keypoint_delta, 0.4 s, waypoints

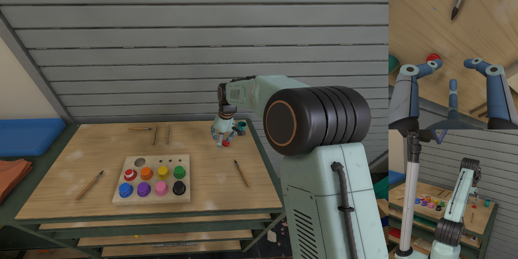R 124 547 501, -1 100 -1, -98 -1 -20, 49, tips 0 -33 146, 28 16 146, -28 16 146. Base. Camera 622, 0 69 73, 100 0 0

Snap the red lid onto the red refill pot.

R531519529502499499502501503t500500500i500500500m500500500 B500500500
